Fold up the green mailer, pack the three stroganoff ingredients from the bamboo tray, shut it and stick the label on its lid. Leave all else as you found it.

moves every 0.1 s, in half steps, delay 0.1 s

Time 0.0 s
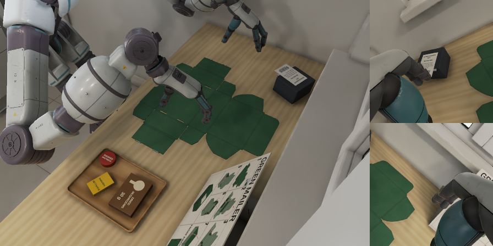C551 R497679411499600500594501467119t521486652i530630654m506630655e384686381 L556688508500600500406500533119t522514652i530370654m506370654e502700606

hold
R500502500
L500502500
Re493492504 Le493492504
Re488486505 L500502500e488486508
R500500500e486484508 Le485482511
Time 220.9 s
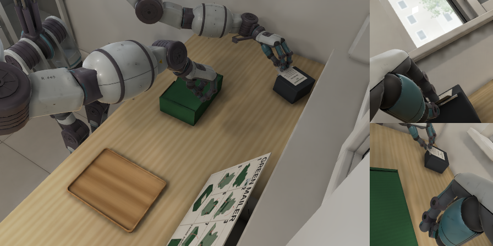C551 R511696443500600500595500531000t519561647i534555651m504565654e404613358 L602712503545566440460575553000t521450653i530431655m505431655e462673550

Rt501499501i498504502m501498499
Rt500492503i498506503m501500500
Rt500490503i499506503m500501500
Rt500490503i500505502 Lm501506497e499500512
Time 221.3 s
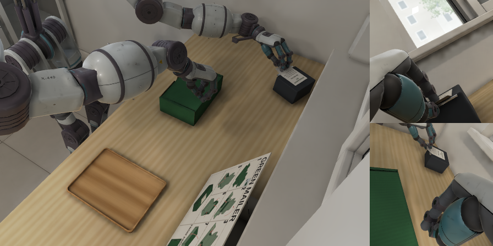C551 R511696443500600500595500531000t518559648i533560654m505566655e404613358 L602712502545566440460575553000t521450653i530431654m505431655e462673550

Rt500491502 Le500500530
Rt500491502i502505501 L503504501e500500544
Rt500492502i502506502 Le500498550
Le503496551
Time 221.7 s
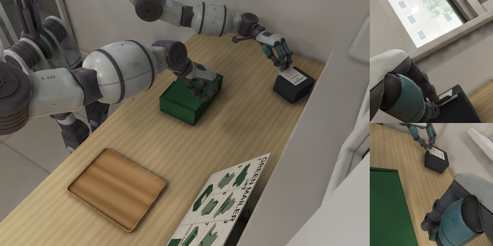C551 R511696443500600500595500531000t517552649i533561654m504567655e404613358 L602712502545566440460575553000t522450653i530431654m506431655e462674558

Le505492550
Rt502509497i499495497m501496498 Le506490548
Rt504521493i498486494m501492497 L501504502e507488545
Rt505525490i497483491m501491495 Le509484544
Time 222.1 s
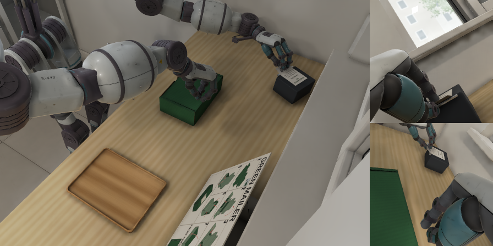C551 R511696443500600500595500531000t518555648i534560653m505565654e404613358 L602712502545566440460575553000t522450653i530431654m506431655e463672567

Rt504519493i497489495m501493497 L503504501501498502500e510482544
Rt502507497i497499499m501495497 Le511482541
Rt501499500i498504502m501497499 L502504504e512482536
Rt500493503i498507503m500499500 L502494504e508486534
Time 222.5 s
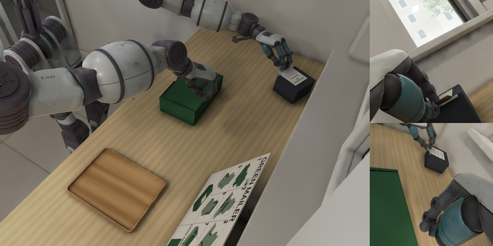C551 R511696443500600500595500531000t519560647i534557652m505565654e404613358 L601712502545567441460575553000t522450653i530432654m506431655e465668576

Rt500490503i499507503m500500501 L502478504e503490531
L501462506
Rt500491502i501505502 L497448508
L495438509
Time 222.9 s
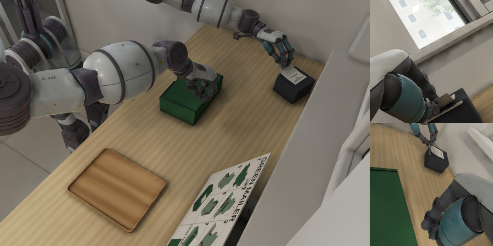C551 R511696443500600500595500531000t518553649i533564655m505566655e404613358 L602705503545567441459574553000t522449653i530432654m506433654e465667582

Rt500497500i501500500m500500499 L492434508t500494498i500506498m500503499
Rt502511496i499491496m501496497 L484426509e493480564
Rt504523492i498484493m501492496 L470420507500498500500e485476581
Rt504524491i498485493m501492496 L439436501500494500500e467484593
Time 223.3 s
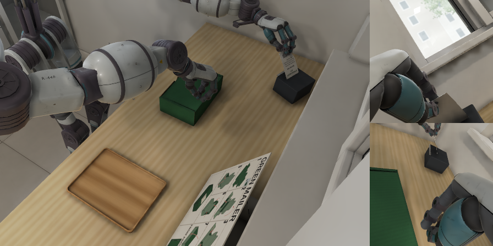C551 R511696443500600500595500531000t518556648i534559653m505564654e404613358 L598690505546567442459574553000t522449653i530433654m506433655e463663596

Rt503513496i497493497m501495498 L404466485500490500500e447490598
Rt501502500i497502501m501497499 L381490473500488500500e446482600
Rt500495502i498506503m500499500 L378492466499486498500e465456600
Rt499490503i499507503m500501500 L380498465499486498500e494426596
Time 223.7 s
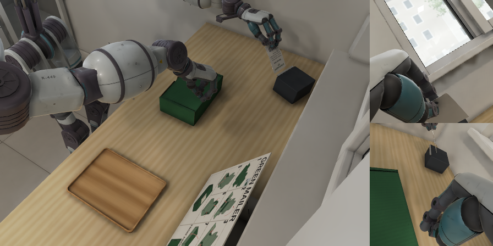C551 R511695443500600500595500531000t518560648i533559654m505566655e404613358 L576685500551567446454574549000t522449653i530433654m506433655e454656618

L378504466498486501500e506424578
Rt500491502 L380504470499486503500
Ri501504501 L377506469501486502500
Rt500492502m499500500 L379502468500486500500
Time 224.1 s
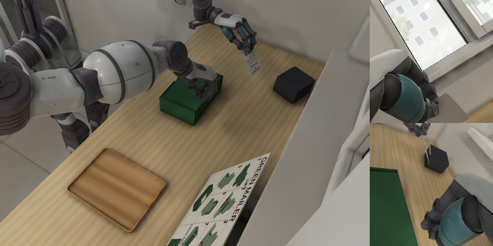C551 R511696443500600500595500531000t518553649i533563655m505566655e404613358 L551685494556567452449574543000t522449653i530433654m506433655e455643630

Rt500498500i501501500 L378504466500486500500
Rt501511496i501495498m500495498 L379504468500486500500e469530498
Rt503522491i500489495m501492496 L381504467502486499500e464542492
Rt503524489i500489494m502491495 L383504462502488499500e454562479
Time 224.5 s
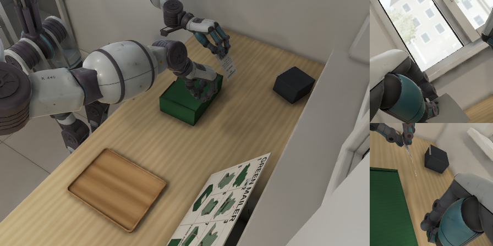C551 R511696443500600500595500531000t517555648i534555652m504564654e404613358 L526685488561567458445575538000t522449653i530433654m506433655e449649631

Rt503513494i499498498m501495497 L386510454500488500500e450574465
Rt502505498i500505502m501497499 L399516435500492500500e460580443
Rt501497501i501509503m500499500 L421520415500496500500
Rt500491503i501510504m500501501 L449522428
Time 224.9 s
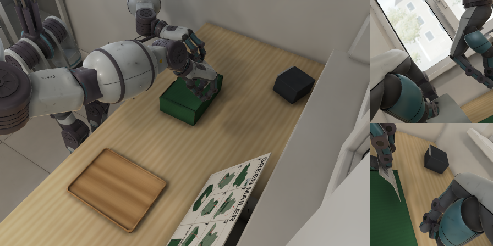C551 R511695443500600500595500531000t517558647i534557653m504566655e404613358 L505688475564567462443574534000t522449653i530433654m506433655e440664620

Ri501508503 L479512463
Rt500494502
Rt501505499i498496499m501497499 L502500504
Rt503518494i497488494m501493496
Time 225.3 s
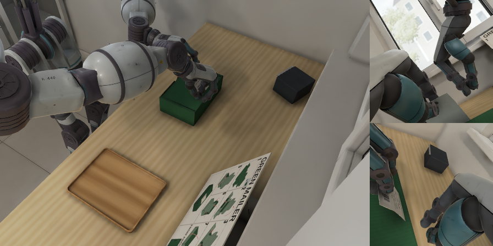C551 R511696443500600500595500531000t518551650i534564655m505566655e404613358 L502689471564567462442574534000t522449653i530433654m506433655e440668616

Rt505526490i497482492m501491495
Rt504519493i498489494m501493496 L501506497
Rt503508497i497498499m501496498 L503518497
Rt501498501i498504502m501498499 L500528500
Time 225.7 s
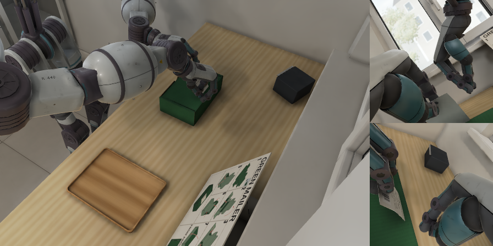C551 R511696443500600500595500531000t520561647i535556652m504565654e404613358 L503691470564567462442574534000t522449653i530433654m506433655e439668616

Rt500491503i498507503m501500500 L492528506500498500500
R497506514500502500500t500490503i499506503m500500501 L481528513
R490522552500508500500t500490503 L478528514
R489538590500510500500t500491502i501505502m500501500 L478532514
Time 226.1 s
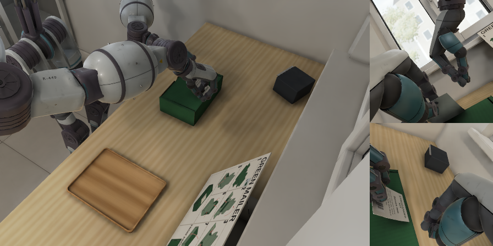C551 R510698447500600500596500529000t518558648i532560654m505565655e406616360 L500696472564567462442574534000t522449653i530433654m506433655e436669617

R508546608500508500500m500501500e553558560 L481534513
R524542594e556546563 L485536511
R520536555499502498500t501505499i499495498m500497499e535530544 L491536508
R504532518t503517494i498487494m501493496 L492530506
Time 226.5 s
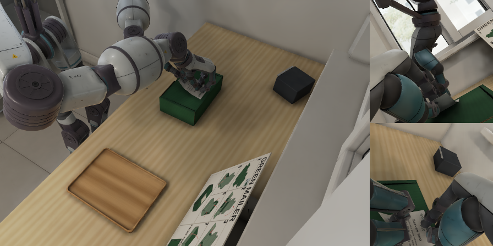C551 R513706465500600500597500525000t518551650i533563655m505566655e415626371 L496704475564567462442574534000t522449653i530433654m506433655e432670618

R496526500t505526490i497483492m501491495 L494514501
R497520497500500500500t504519492i498488494m501493496
Rt503508497i497497499m501496499
Rt501499500i497504501m501499500
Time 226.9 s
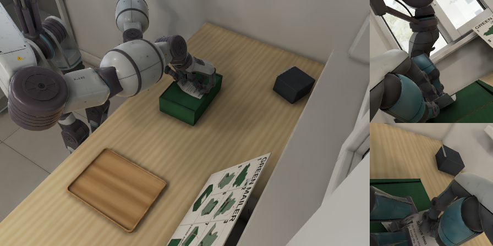C551 R513709465500600500597500525000t520560648i535556652m505563653e415628372 L495705475564567462442574534000t522449653i530433654m506433655e431671618

Rt500492503i498507503m500502502
Rt500491503i499506503
Rm499503502 Lt499496499i499504498m500502499
Rt500492502i501506502 Lt500499500i500501500m500501500
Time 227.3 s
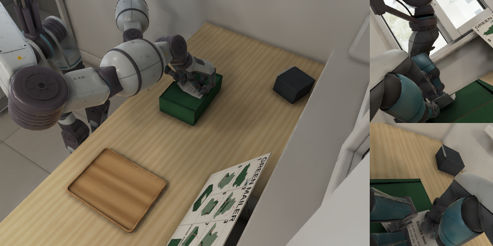C551 R513709465500600500597500525000t518557648i532560654m505564653e415628372 L495706475564567462442574534000t522449653i530433654m506433655e431671618

Ri502505502m499503502 Lt500501500i500499500m500499500
Rt500492501i502506502m499504502
Lt500501500i500499500m500499500
Rt499492502i502506502 Lt500501500i500498500m500498500
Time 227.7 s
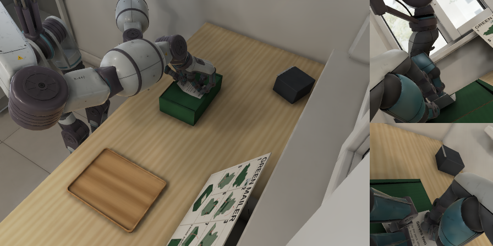C551 R513709465500600500597500525000t518555648i533560654m504564653e415628372 L495706475564567462442574534000t522451653i530432654m506432655e431671618

Ri502506502 Lt500504500i500496500m500496500
Rm499504502 L502500499t500510500i500492500m500492500
Rt502506499i501501500m500501501 Lt500512500m500493500
Rt504518494i499493496m501497499 Lt500511500
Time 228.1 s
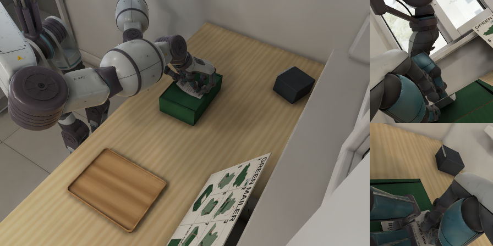C551 R513709465500600500597500525000t517550650i533560654m504564653e415628372 L495706475564567462442574534014t522459653i530425654m506425655e431671618

Rt505527490i498487493m501493497
Rt504519493i498490495m501495498 Lt499505500
Rt502509497i497498499m500498499
Rt501499500i498504502m500501501 Lt499503501
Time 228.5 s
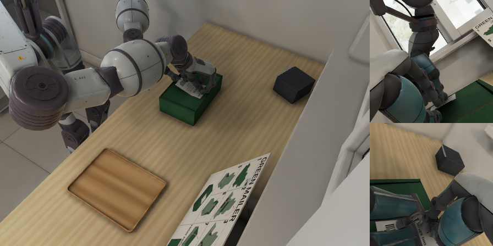C551 R513709465500600500597500525000t519560648i535556652m504563653e415628372 L496706475564567462442574534019t522463652i530423654m506423655e431671618

Rt500492502i498507503m500503502
Rt500491503i499507503 Lt499502501
Ri501506502m500503502
Rt500492502i501506502m499503502 L497502503t499501501
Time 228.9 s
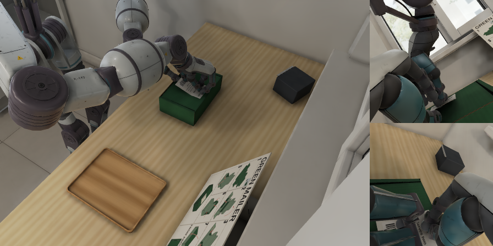C551 R513709465500600500597500525000t518557648i532559654m505564653e415628372 L495705475564567462442574534019t521463653i530423654m506423655e431671618

Ri502506502 L486504508
L474502516
R498510496t500492502m499504503 L461492526
Rt499493502i502507503 L462480538t499506501i500497501m500497500
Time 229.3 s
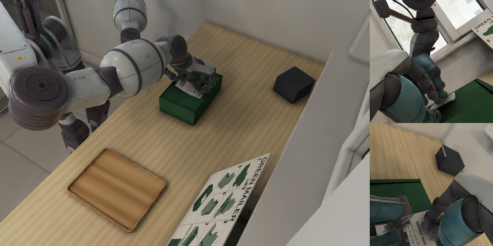C551 R513709465500600500597500525000t518554648i533560654m504564653e415628372 L490705478564567462442574534019t521462654i530423654m506423655e429670621

L473470562t500506500i500494501m500494500
R499508498t500499501i502504502 L488464586i500494500
R496498500t502512496i500496498m500499499 L496462600t501502500m500496500
R487488506t504523491i498487493m501495497 L498468590t501500500
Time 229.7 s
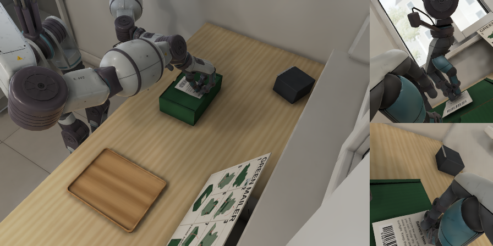C551 R512708465500600500597500525000t517552649i534562655m504565655e414628371 L486698494564567462442574534030t521468654i530417655m506418655e427657637

R467488519t505525490i497485492m501492496 L501480552
R457498526t504516494i497493495m501494497
R466520517t502505499i498502501m501496499e492516501 L497502499
R485526506t500496502i498505503m502499500e497512503
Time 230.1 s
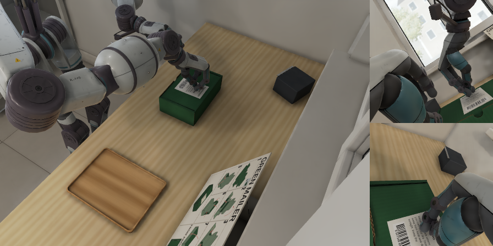C551 R505708469500600500597500525000t519563646i534556652m503565654e412630371 L486695501564567462442574534030t521467654i530417654m506417655e428650642

R499518503t499489504i499507504m501501501
R497510503t499488504i500506503
R492498508t499488503m500502501
R481488513t499489503i502505502
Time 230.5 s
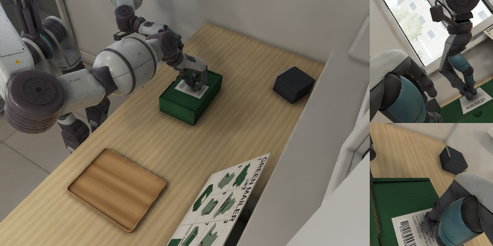C551 R505709469500600500597500525000t518560647i533560654m504565654e412630371 L486696501564567462442574534030t521467654i530417654m506417655e427650642

R462488523t498489503i502506502m500502501
R451498528t498489503
R462520523i502505501e491518504
R484528509t500498501i500502501e496512506
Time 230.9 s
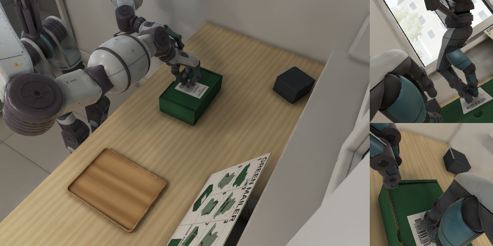C551 R497709474500600500597500525000t517550649i534563655m504566655e410633371 L486696501564567462442574534030t521467654i530417654m506417655e427650642

R499520503t503512497i499494498m501496498
Rt505523492i498487494m501493497
Rt504524490i497485492m501492496
Rt503513495i497493496m501495498
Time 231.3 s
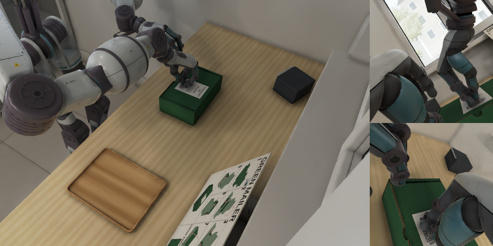C551 R497709474501600500597499525000t519560647i535555652m504564653e410633371 L486696501564567462442574534030t521467654i530417654m506417655e427650642

Rt501502499i497502501m501498500
Rt501495502i498507503m500500501
R496502495501502502500t500492502i499506503m500501502
R493468484501506502500t500486503i501512504m499507503
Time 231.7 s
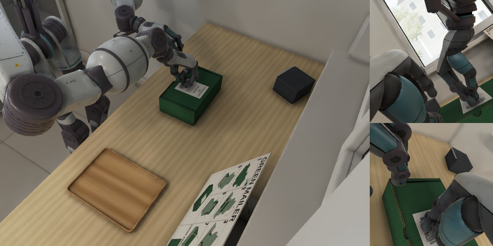C551 R497709474501600500597499524000t518558648i532559654m504565654e410633371 L486696501564567462442574534030t521467654i530417654m506417655e427650642

R489436465501512502500t500477503i501521503m499512502e485468472
R483420442500522500500t500475503i501522502m499514501e473458459
R476432425501530502500t501484502i500516500m501514500e459466457
R473442418501532502500i499508499e452472456
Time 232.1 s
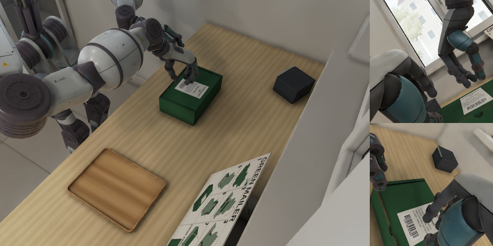C551 R493696464500600500599500510028t518533651i534582657m504580656e404627363 L486696501564567462442574534030t521467654i530417654m506417655e427650642

R476440416500532500500t502498501i498502499m501504499e451468458
R476442416498532501500e453468462
R479448426499528503500t501501500i498500499m501500499e460470468
R485472456499516503500t501501501m501500500
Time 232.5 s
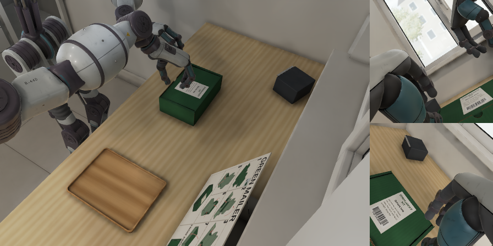C551 R489684447501600500599500488033t520531652i532584656m505584655e394620355 L486695501564567462442574534030t521467654i530417654m506417655e427650642

hold
Rm500499500
Rt501501501i499499500
hold
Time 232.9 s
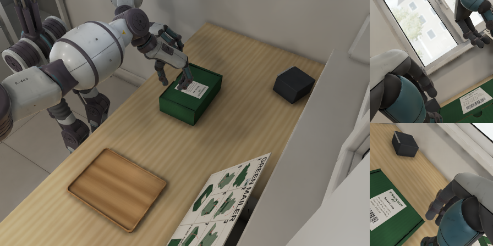C551 R488682445500600500599500486032t520532653i530584655m505584655e393619354 L486696501564567462442574534030t521467654i530417654m506417655e427650642

Rt501501500
hold
L500500500
hold
hold
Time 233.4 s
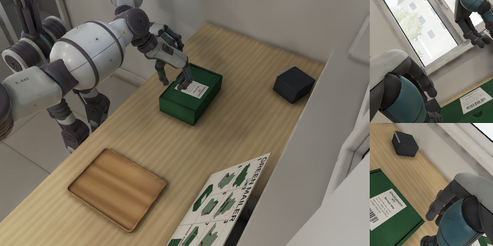C551 R488683445500600500599500486030t521533653i530583655m505584655e393619355 L486696501564567462442574534030t521467654i530417654m506417655e427650642

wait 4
R500500500500502500500
hold
hold
hold
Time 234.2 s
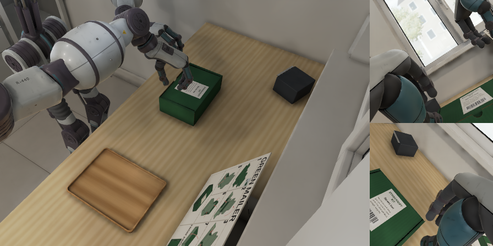C551 R488682445500600500599500485030t521533653i530583655m505584655e393620355 L486696501564567462442574534030t521467654i530417654m506417655e427650642

done
